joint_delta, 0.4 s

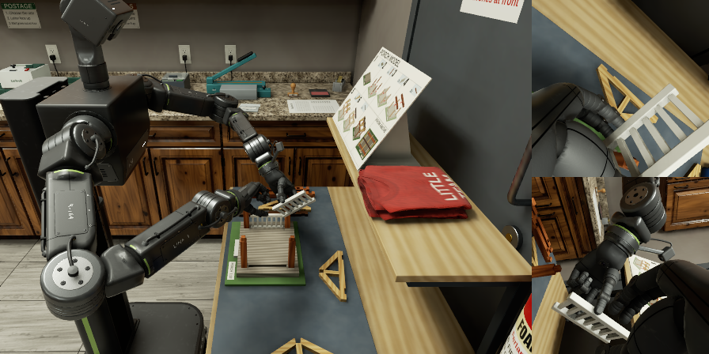R joints 29 65 -45 128 64 -21 -41, 481 -128 271, 70 25 -66, 4 92 39, 28, tips 13 19 105, 20 60 105, 5 59 105, -8 34 56, -18 33 50. L joints 69 32 -88 101 46 -41 152, 554 -46 222, 13 -94 -32, -66 -33 68, 55, tips 13 -4 106, 17 -73 105, 1 -72 105, -8 -34 55, -18 -33 50. Torso joints 749. Base. Camera 481 -918 812, 0 87 -50, 100 0 0

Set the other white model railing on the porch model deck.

R491418500497330484456499t500500500i500500500m500500500r500500499l500501501 L402493569544410495541485t500486500i500504500m500508499r500500500l500500500 B500500500
